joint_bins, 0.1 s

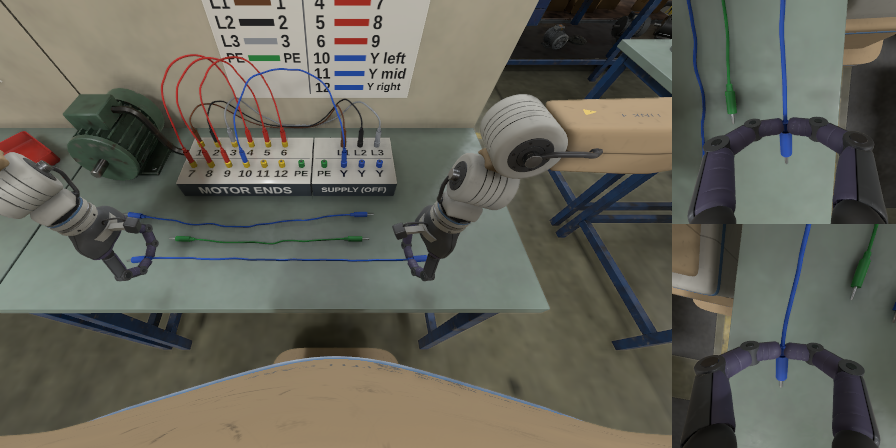R joints 87 30 -101 113 -68 -4 160, 325 -147 60, -4 20 -98, 98 19 0, 1, tips 0 -11 129, 0 7 130. L joints 91 68 -106 109 -67 4 130, 327 378 60, 0 -21 -98, -100 0 0, 2, tips 0 11 130, 0 -7 130. Torso joints 510. Base. Head 0 57. Camera 90 2 566, 54 0 -84, 0 -100 0

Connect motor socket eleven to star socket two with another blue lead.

128 128 128 128 128 128 128 0 128 128 128 128 128 128 128 128 128 128 128 128 128 0 128 128 128 128 128 128 128 128 128 128 128 128
